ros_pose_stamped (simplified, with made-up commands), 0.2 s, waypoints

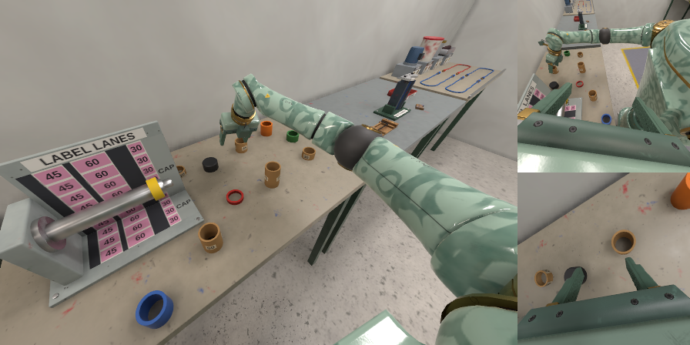R 722 -171 87, 43 14 -89, 3 -99 -14, 76. L 330 170 366, 11 -85 -52, -98 0 -21, 110. Base. Camera 180 -32 450, 67 -29 -68, -40 -92 0
right_pose: {position: {x: 0.7220, y: -0.1709, z: 0.0867}, orientation: {x: -0.972, y: 0.000, z: -0.223, w: 0.071}}
right_gripper: {position: 0.0758}
left_pose: {position: {x: 0.3295, y: 0.1704, z: 0.3658}, orientation: {x: 0.578, y: -0.653, z: 0.406, w: 0.275}}
left_gripper: {position: 0.1100}
base: {forward: 0.0000, left: 0.0000, turn_left: 0.000}

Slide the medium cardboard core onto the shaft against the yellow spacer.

right_pose: {position: {x: 0.7403, y: -0.1929, z: 0.0848}, orientation: {x: -0.968, y: -0.018, z: -0.251, w: 0.022}}
left_pose: {position: {x: 0.3294, y: 0.1704, z: 0.3659}, orientation: {x: 0.577, y: -0.653, z: 0.406, w: 0.275}}
base: {forward: 0.0001, left: 0.0002, turn_left: 0.000}
